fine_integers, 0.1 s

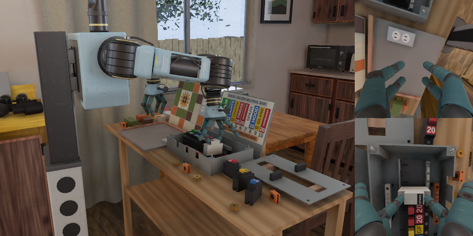R 469 -68 87, -5 -27 -96, -99 -13 9, 112, tips 19 -92 115, 19 92 115, -19 28 132, -19 -27 132. L 325 254 146, 0 0 -100, -93 -37 0, 35, tips 19 25 131, 19 -26 131, -19 -25 131, -19 25 131. Base. Camera -147 -1078 497, 39 88 -26, 91 -41 -2
46890,-6812,8734,21851,-19018,2021,11170,1859,-9188,11519,1857,9246,11500,-1857,2768,13155,-1857,-2654,13158,32547,25429,14616,26008,-17611,15,3475,1866,2545,13094,1857,-2551,13100,-1857,-2522,13101,-1857,2529,13109,0,0,0

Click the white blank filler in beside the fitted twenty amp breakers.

47260,-6704,8396,21942,-19172,2333,11170,1854,-9193,11456,1857,9245,11502,-1857,1038,12728,-1857,-907,12706,32565,25442,14606,26011,-17613,9,3491,1866,2567,13098,1857,-2559,13141,-1857,-2569,13158,-1857,2568,13147,-1,2,0
